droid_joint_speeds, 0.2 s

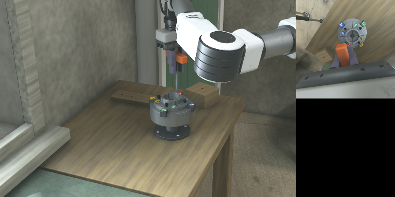R joints -40 90 79 126 83 99 153, 594 -145 186, 0 0 -100, 86 51 0, 19. Torso joints 660. Base. Camera 695 1112 687, -1 -90 -43, -100 3 -3

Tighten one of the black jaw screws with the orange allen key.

[-0.01, 0.12, 0.03, -0.02, -0.09, -0.09, -1.69, 1.00, 0.000, 0.000, 0.000, 0.00]
